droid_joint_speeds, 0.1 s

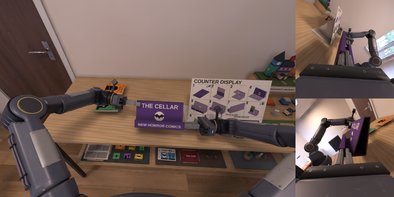R joints 45 50 26 97 43 78 71, 445 -155 932, -1 100 1, 88 1 -48, 6. L joints 29 54 30 79 38 74 -75, 529 78 975, -11 -99 -12, -72 0 69, 2. Torso joints 463. Base. Camera 55 4 1481, 71 4 -70, 6 -100 0

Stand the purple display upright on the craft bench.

[0.13, -0.04, -0.05, -0.19, -0.10, 0.28, 0.01, 0.58, 0.00, 0.00, 0.00, 0.00, 0.00, 0.00, 0.00, 1.00, 0.000, 0.000, 0.000, 0.00]
